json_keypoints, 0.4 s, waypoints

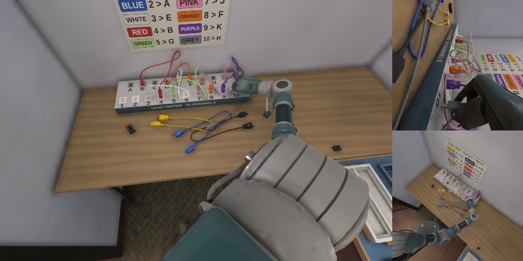R 421 -641 80, 70 -42 -58, 64 73 23, 2, tips 12 34 124, 16 58 126, 7 45 63, -10 43 56, -22 42 50. Base. Head -45 57. Camera 100 -55 692, 38 -38 -84, -71 -71 0
{"arm": {"points": [337.5, -590.7, 149.4, 414.0, -649.4, 77.2, 428.0, -633.3, 82.2], "thumb": [11.9, 34.3, 124.4], "index": [16.1, 57.8, 126.0], "middle": [6.6, 44.7, 62.7], "ring": [-9.9, 42.7, 55.6], "little": [-21.9, 41.7, 50.4]}, "base": [0.0, 0.0, 0.000], "head": [-0.783, 1.001]}

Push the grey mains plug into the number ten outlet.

{"arm": {"points": [338.0, -590.3, 152.4, 414.6, -648.3, 79.9, 427.6, -633.3, 84.5], "thumb": [21.0, 63.3, 112.4], "index": [21.7, 29.0, 111.9], "middle": [6.6, 44.7, 62.5], "ring": [-10.2, 42.1, 55.9], "little": [-21.4, 41.3, 50.7]}, "base": [0.8, 0.0, 0.000]}
